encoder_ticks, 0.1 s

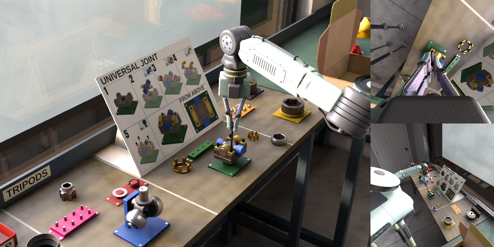R joints -77 115 69 110 -121 -99 -135, 617 103 172, 0 0 -100, 100 8 0, 4. Torso joints 619. Base. Camera 497 1368 876, 17 -86 -49, -98 -20 0
1167,3360,2833,3300,669,918,517,4,619,0,0,2048

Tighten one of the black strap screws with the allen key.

1175,3335,2826,3307,687,905,471,0,619,0,0,2048
